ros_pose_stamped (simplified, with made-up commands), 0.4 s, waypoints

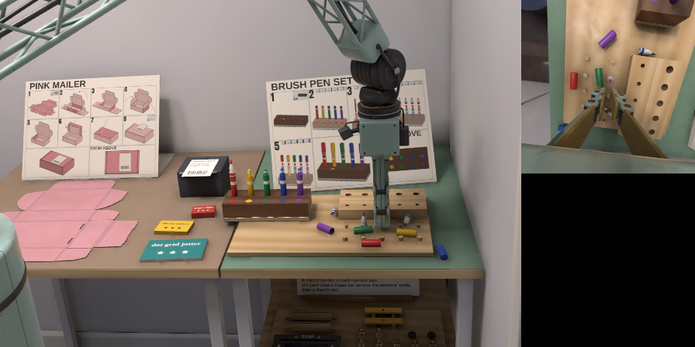R 660 -650 823, 0 0 -100, 100 -2 0, 13. Base. Camera -761 -641 1519, 91 16 -38, 14 -99 -9
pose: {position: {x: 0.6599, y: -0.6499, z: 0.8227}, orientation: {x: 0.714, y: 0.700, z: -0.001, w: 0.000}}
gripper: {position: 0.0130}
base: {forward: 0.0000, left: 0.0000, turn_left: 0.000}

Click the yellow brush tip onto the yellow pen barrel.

pose: {position: {x: 0.6674, y: -0.6265, z: 0.9272}, orientation: {x: 0.684, y: 0.730, z: -0.001, w: -0.002}}
gripper: {position: 0.0003}
base: {forward: -0.0001, left: 0.0000, turn_left: 0.000}
